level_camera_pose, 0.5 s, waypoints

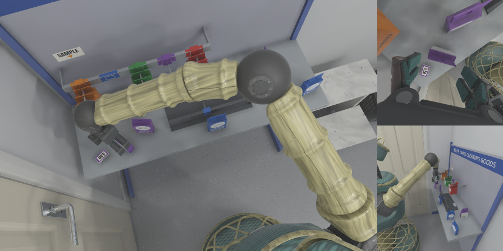R -317 989 309, 0 100 0, 78 0 -62, 90. Camera 1115, -5 94 34, 100 5 0
R421747327500600500578500438090

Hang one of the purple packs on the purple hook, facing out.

R420758327500600500578500438090
